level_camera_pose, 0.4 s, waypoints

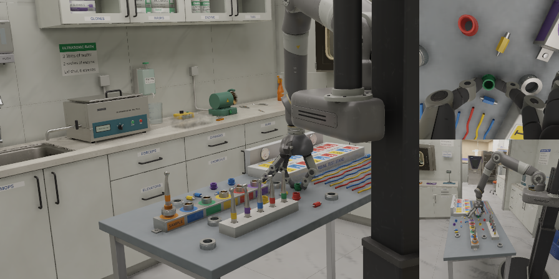R 277 491 1627, 0 100 0, -84 0 55, 20, tips 0 -23 175, 30 120 161, 0 19 177, -30 120 161. Base. Camera 1338, -1 19 98, 100 6 0
R569623657500600500416500555020t500500500i500500500m500500500r500500500 B500500500

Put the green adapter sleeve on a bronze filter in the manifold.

R569621657500600500416500555002t500519493i500491507m500472488r500491507
